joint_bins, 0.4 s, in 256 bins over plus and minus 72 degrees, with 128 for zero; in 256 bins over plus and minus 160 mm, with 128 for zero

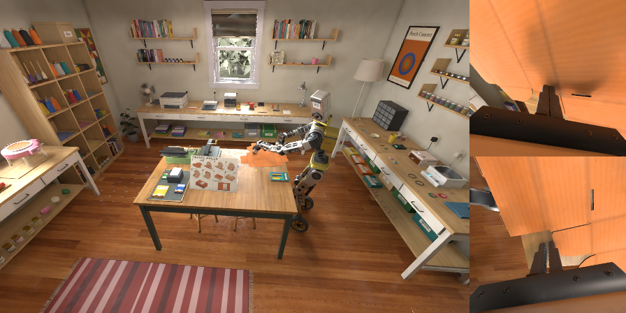R joints 37 33 -62 102 46 -92 116, 385 -134 15, 2 0 -100, 86 51 1, 6. L joints 56 1 -56 37 52 -50 30, 631 24 18, 38 -31 -87, 0 94 -34, 0. Torso joints 433. Base. Camera -3 1769 1234, 37 -74 -56, -89 -45 0

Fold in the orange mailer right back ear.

128 128 128 127 128 129 127 7 128 128 128 128 128 128 128 11 128 128 128 128
